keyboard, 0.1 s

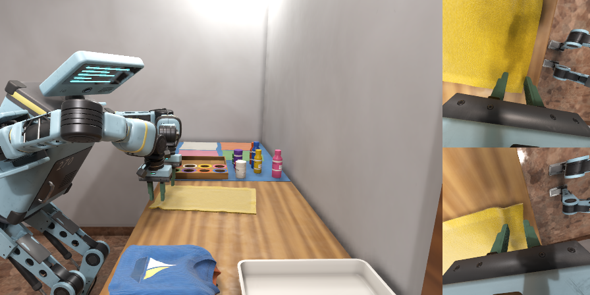R -229 422 1030, 2 99 12, -100 0 9, 30. L -219 424 1191, -1 99 -12, -100 0 8, 34. Base. Camera 455, 0 22 98, 100 -2 0

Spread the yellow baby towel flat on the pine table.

R> f2 L> f2
